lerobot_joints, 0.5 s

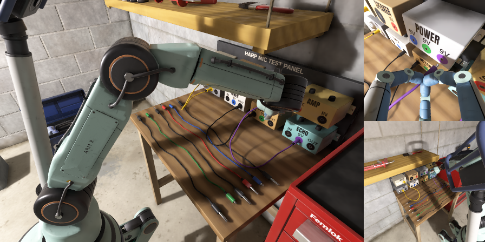R joints 24 18 82 66 60 24, 653 -69 147, 59 55 -60, 35 -84 -42, 1, tips 0 -9 133, 6 3 129, -8 7 133. Torso joints 8. Base. Camera 96 -428 535, 40 70 -60, 84 -53 -6
{"j1.pos": 24.4, "j2.pos": 17.7, "j3.pos": 82.1, "j4.pos": 65.7, "j5.pos": 60.5, "j6.pos": 24.2, "grip.pos": 1, "thumb_x.pos": 0.0, "thumb_y.pos": -9.1, "thumb_z.pos": 132.7, "index_x.pos": 5.8, "index_y.pos": 3.4, "index_z.pos": 128.7, "middle_x.pos": -7.8, "middle_y.pos": 6.8, "middle_z.pos": 133.2, "t1.pos": 7.8, "forward.pos": 0.0, "left.pos": 0.0, "turn_left.pos": 0.0}

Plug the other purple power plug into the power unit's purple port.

{"j1.pos": 23.9, "j2.pos": 22.4, "j3.pos": 73.7, "j4.pos": 62.8, "j5.pos": 64.1, "j6.pos": 27.3, "grip.pos": 0, "thumb_x.pos": 0.0, "thumb_y.pos": -2.2, "thumb_z.pos": 127.7, "index_x.pos": 2.2, "index_y.pos": 1.5, "index_z.pos": 126.6, "middle_x.pos": 1.2, "middle_y.pos": -1.2, "middle_z.pos": 125.1, "t1.pos": 7.8, "forward.pos": 0.0, "left.pos": 0.0, "turn_left.pos": 0.0}
